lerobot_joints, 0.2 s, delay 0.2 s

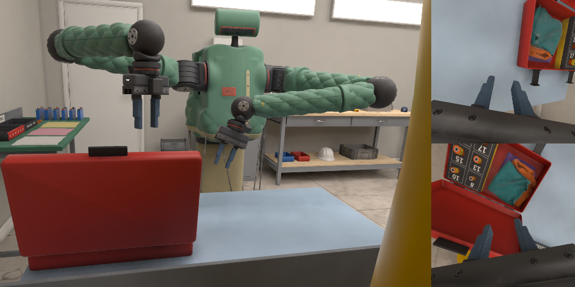R joints 112 61 -107 99 -82 88 -1, 793 -436 362, 6 -1 -100, -62 79 -4, 40. L joints 89 21 -100 123 63 -64 104, 572 -173 184, 23 -38 -89, -13 -92 36, 32. Torso joints 758. Base. Camera 1623 -450 504, -95 23 -22, 22 97 4
{"right_j1.pos": 111.8, "right_j2.pos": 61.0, "right_j3.pos": -106.9, "right_j4.pos": 99.2, "right_j5.pos": -82.3, "right_j6.pos": 88.0, "right_j7.pos": -1.5, "right_grip.pos": 37, "left_j1.pos": 88.7, "left_j2.pos": 20.8, "left_j3.pos": -99.9, "left_j4.pos": 123.2, "left_j5.pos": 62.5, "left_j6.pos": -63.6, "left_j7.pos": 104.4, "left_grip.pos": 29, "t1.pos": 757.8, "forward.pos": 0.0, "left.pos": 0.0, "turn_left.pos": 0.0}

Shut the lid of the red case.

{"right_j1.pos": 111.9, "right_j2.pos": 58.1, "right_j3.pos": -106.2, "right_j4.pos": 91.0, "right_j5.pos": -78.1, "right_j6.pos": 92.1, "right_j7.pos": -22.7, "right_grip.pos": 37, "left_j1.pos": 88.6, "left_j2.pos": 20.8, "left_j3.pos": -99.9, "left_j4.pos": 123.2, "left_j5.pos": 62.4, "left_j6.pos": -63.5, "left_j7.pos": 104.5, "left_grip.pos": 29, "t1.pos": 758.7, "forward.pos": -0.1, "left.pos": 0.0, "turn_left.pos": 0.0}
